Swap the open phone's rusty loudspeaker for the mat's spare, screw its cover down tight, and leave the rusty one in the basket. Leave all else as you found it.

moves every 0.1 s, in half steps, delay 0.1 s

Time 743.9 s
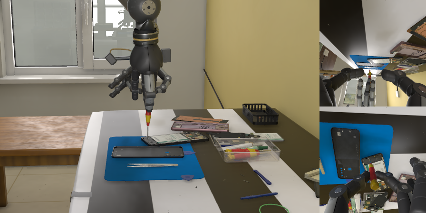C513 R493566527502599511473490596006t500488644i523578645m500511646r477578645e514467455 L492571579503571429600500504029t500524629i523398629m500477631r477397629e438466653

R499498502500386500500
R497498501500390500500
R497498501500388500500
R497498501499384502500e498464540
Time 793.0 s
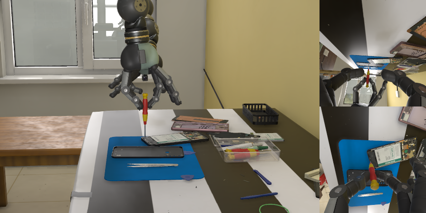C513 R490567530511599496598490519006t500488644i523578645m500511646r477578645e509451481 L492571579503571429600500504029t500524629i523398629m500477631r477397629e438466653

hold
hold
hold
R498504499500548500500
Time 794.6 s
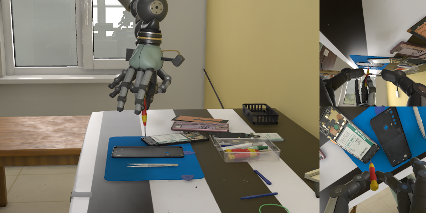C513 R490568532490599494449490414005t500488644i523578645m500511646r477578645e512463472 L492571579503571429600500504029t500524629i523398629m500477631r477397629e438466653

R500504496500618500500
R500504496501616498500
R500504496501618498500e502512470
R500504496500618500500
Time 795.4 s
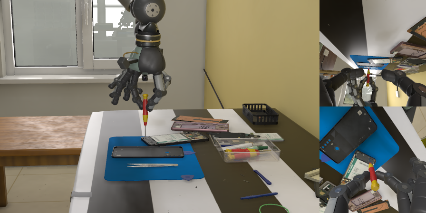C513 R491568532497599511425491565005t500488644i523578645m500511646r477578645e513475457 L492571578503571429600500504029t500524629i523398629m500477631r477397629e438466653

R497504497502610501500e494518508
R497504497501606498500e499496523
R497504497501606498500e502474536
R497500497500580500500e503472528
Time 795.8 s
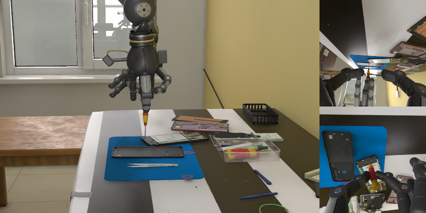C513 R491568531506599510496490599005t500488644i523578645m500511646r477578645e512478458 L492571578503571429600500504029t500524629i523398629m500477631r477397629e438466653

R497494497500538500500e504474517
R499492497500480500500
R501490498500424500500e507474483
R499492497500394500500e506466485
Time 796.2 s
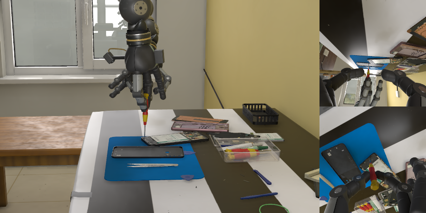C513 R491567531508599508523490597006t500488644i523578645m500511646r477578645e513472462 L492571579503571429600500504029t500524629i523398629m500477631r477397629e438466653

R498496499500386500500
R499498502499384502500
R499498502499386502500
R500498500499384502500e501468513
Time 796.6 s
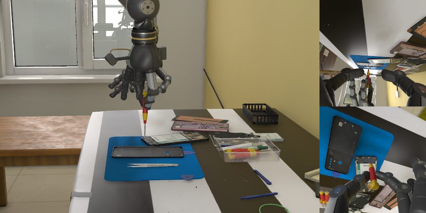C513 R491566531499599512444490582006t500488644i523578645m500511646r477578645e514466460 L492571578503571429600500504029t500524629i523398629m500477631r477397629e438466653

R498500499500384500500
R497498501500386500500e496464535
R496498500499384502500
R496498500499386502500
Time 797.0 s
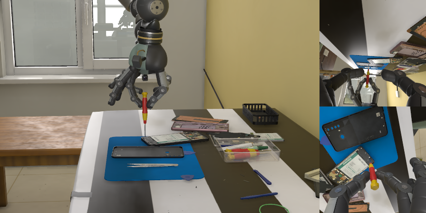C513 R491566532491599507401490511006t500488644i523578645m500511646r477578645e514458464 L492571579503571429600500504029t500524629i523398629m500477631r477397629e438466653

R496498498500384500500e486458553
R499498497500386500500
R496498498500386500500e485476546
R496498498499386502500e490500533
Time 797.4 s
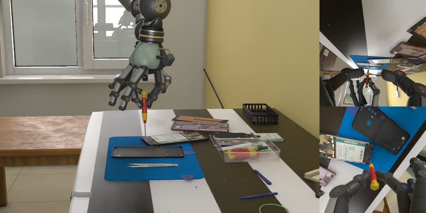C513 R490566532489599497428490431006t500488644i523578645m500511646r477578645e511450475 L492571579503571429600500504029t500524629i523398629m500477631r477397629e438466653

R497498497499386502500e491514527
R495498496500384500500e494514519
R495498496500384500500e495510517
R497498497500384500500e493512517
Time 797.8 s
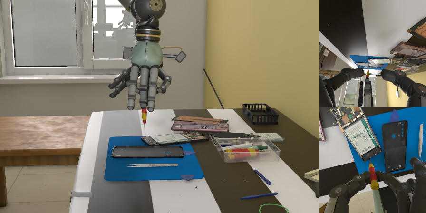C513 R490566531494599490505490401006t500488644i523578645m500511646r477578645e509451481 L492571579503571429600500504029t500524629i523398629m500477631r477397629e438466653

R497500497500384500500e495510511
R497498497497386501500e500506504
R500498496497386501500e500510500
R500500496500386500500e505506489
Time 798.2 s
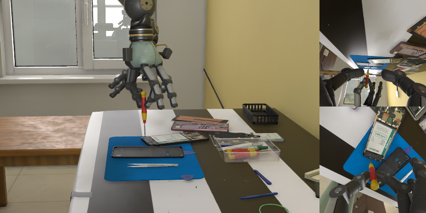C513 R490566531504599489579490440006t500488644i523578645m500511646r477578645e508452483 L492571579503571429600500504029t500524629i523398629m500477631r477397629e438466653

R500498496500386500500
R499496497500414500500
R497500497500462500500
R498498499500492500500
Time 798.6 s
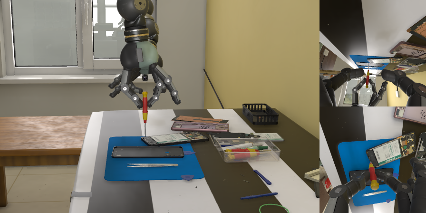C513 R490566530511599495599489513006t500488644i523578645m500511646r477578645e509450482 L492571578503571429600500504029t500524629i523398629m500477631r477397629e438466653

hold
hold
R500502496500500500500
R501508494
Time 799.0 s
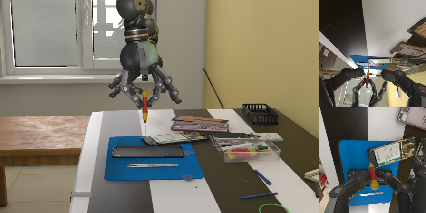C513 R490566531512599496598489517006t500488644i523578645m500511646r477578645e509450482 L492571579503571429600500504029t500524629i523398629m500477631r477397629e438466653

R500510496
R497510497
hold
R499504497
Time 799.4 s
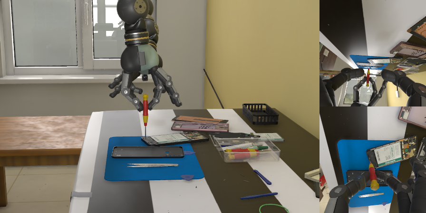C513 R490568530511599496598489517005t500488644i523578645m500511646r477578645e509451481 L492571579503571429600500504029t500524629i523398629m500477631r477397629e438466653

hold
hold
R498504499500508500500
R496504498500548500500
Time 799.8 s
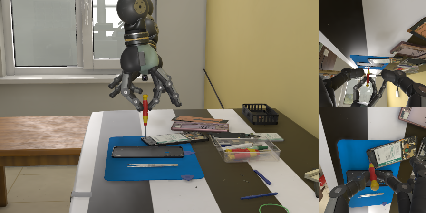C513 R490568530512599496598489517005t500488644i523578645m500511646r477578645e509451481 L492571579503571429600500504029t500524629i523398629m500477631r477397629e438466653

R496504500502592501500
R496504500500612500500
R496504500501616498500
R497504501501618498500
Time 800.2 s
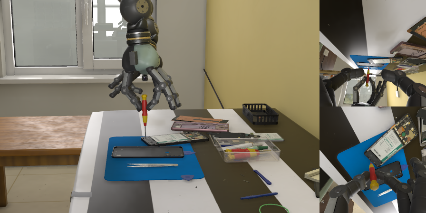C513 R490568530507599490592490463005t500488644i523578645m500511646r477578645e509456481 L492571579503571429600500504029t500524629i523398629m500477631r477397629e438466653

R497504501500618500500e503526488
R498504499500616500500e504516486
R500504500501618498500e505508483
R500504500501618498500t500519490m500471484e507514473
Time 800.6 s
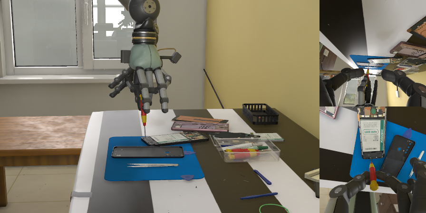C513 R489568531497599488531489405005t500488644i523578645m500511646r477578645e510462478 L492571578503571429600500504029t500524629i523398629m500477631r477397629e438466653

R501504498501618498500e508510471
R501504498503616499500e509510469
R503504499503618499500
R501502498502618501500
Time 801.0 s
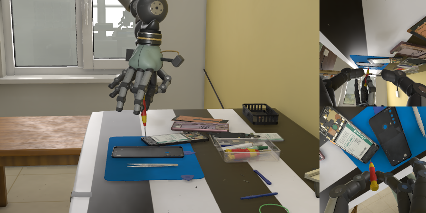C513 R490568532490599495448490415005t500488644i523578645m500511646r477578645e512463472 L492571579503571429600500504029t500524629i523398629m500477631r477397629e438466653

R500502496500618500500
R500502496500620500500
R500502496501618498500
R500502496501616498500e497534466
